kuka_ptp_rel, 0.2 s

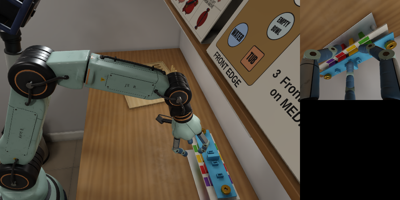R joints 3 6 91 1 56 -27, 523 -21 149, 28 -1 -96, 88 41 25, 42, tips 0 -28 147, 26 14 146, -25 15 146. Torso joints 129. Base. Camera 320 -516 756, 10 78 -62, 99 -12 0

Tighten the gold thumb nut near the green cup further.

PTP_REL {A1 -5.80, A2 0.38, A3 -0.52, A4 -3.39, A5 0.17, A6 -14.61}
GRIP(41.9)
